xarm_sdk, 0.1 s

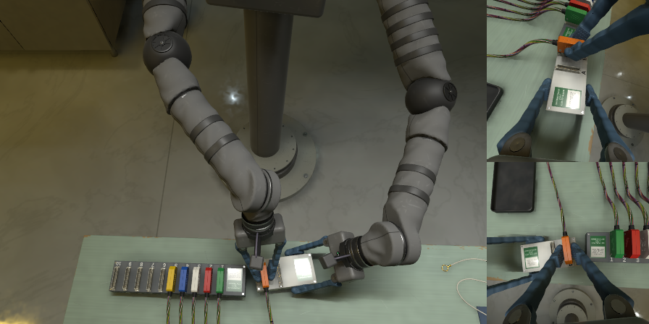R 725 128 65, 43 16 -89, 34 -94 0, 12. L 699 202 26, 23 -65 -73, -94 -34 0, 69. Camera 851 144 892, -42 -13 -90, -22 98 -4
right.set_servo_cartesian([725.2, 128.2, 64.5, -179.7, -27.3, 19.8])
right.set_gripper_position(85)
left.set_servo_cartesian([698.8, 201.8, 26.0, -180.0, -43.4, -70.3])
left.set_gripper_position(471)

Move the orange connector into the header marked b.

right.set_servo_cartesian([725.6, 127.2, 53.5, -179.7, -27.0, 19.8])
right.set_gripper_position(0)
left.set_servo_cartesian([695.9, 201.7, 8.4, -180.0, -41.9, -70.3])
left.set_gripper_position(407)
